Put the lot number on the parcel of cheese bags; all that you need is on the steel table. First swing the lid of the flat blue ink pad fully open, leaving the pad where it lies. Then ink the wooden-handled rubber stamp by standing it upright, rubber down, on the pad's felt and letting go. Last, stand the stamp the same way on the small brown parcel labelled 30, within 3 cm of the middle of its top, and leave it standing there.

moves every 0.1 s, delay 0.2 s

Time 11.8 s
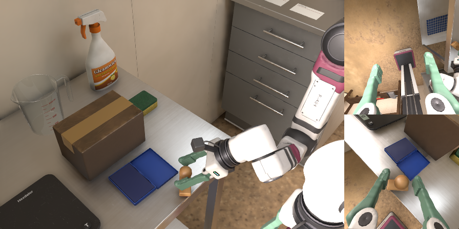C545 R505685382428568511515500599056e584681406 L548640310500600500426500568100e606603315

hold
hold
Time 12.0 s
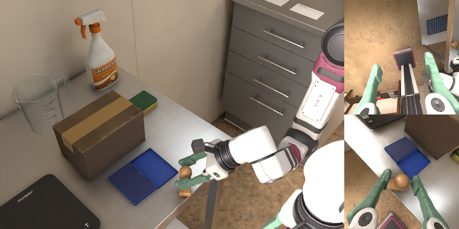C545 R505685382428568511515500599045e584681406 L548640310500600500426500568100e606603315

hold
hold
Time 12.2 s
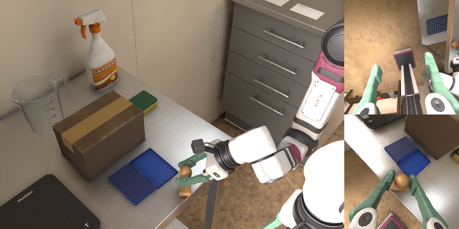C545 R505685382428568511515500599028e585681406 L548640310500600500426500568100e606603315

hold
R500490500
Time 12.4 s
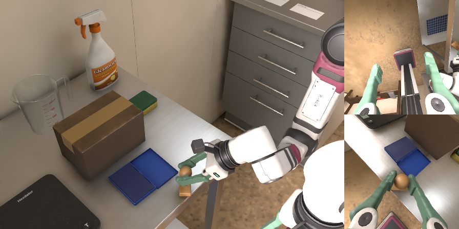C545 R505685382428568511515500599024e584681406 L548640310500600500426500568100e606603315

R497481500500499501500
R483479500500494500500
